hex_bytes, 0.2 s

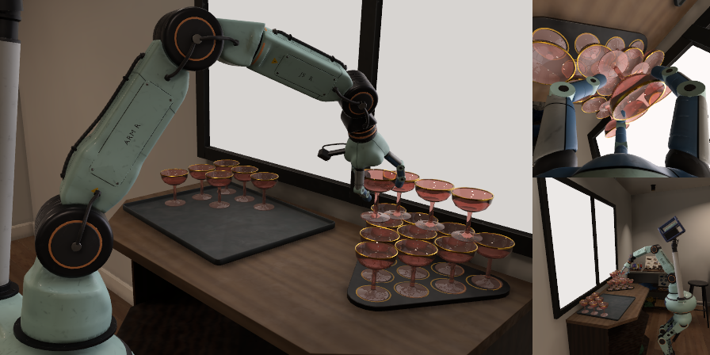R 248 350 1157, 28 87 41, 51 -50 70, 79, tips 0 -32 147, 48 28 148, -48 27 148. Base. Camera 581, 0 28 96, 100 -2 0

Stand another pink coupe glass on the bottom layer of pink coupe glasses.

6E587C8627F27E082B8B9800800800800800800800800800800800800
